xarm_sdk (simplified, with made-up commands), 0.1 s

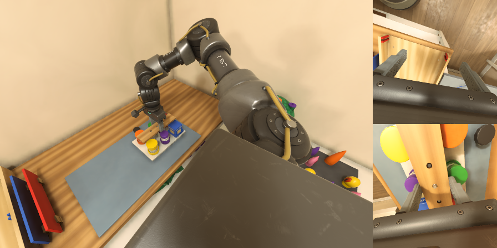R 501 -370 908, 0 0 -100, 100 -9 0, 56. L 334 476 1081, 0 0 -100, 0 100 0, 110. Base. Head -54 48. Camera 96 -64 1456, 39 -55 -74, -81 -58 0
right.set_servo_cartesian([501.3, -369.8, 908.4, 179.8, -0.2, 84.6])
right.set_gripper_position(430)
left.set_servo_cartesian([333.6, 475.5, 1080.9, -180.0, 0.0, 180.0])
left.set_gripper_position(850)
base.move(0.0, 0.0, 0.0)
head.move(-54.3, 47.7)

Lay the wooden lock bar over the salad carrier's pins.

right.set_servo_cartesian([501.4, -369.7, 902.2, 179.8, -0.2, 84.6])
right.set_gripper_position(322)
left.set_servo_cartesian([333.6, 475.8, 1080.8, -180.0, 0.0, 180.0])
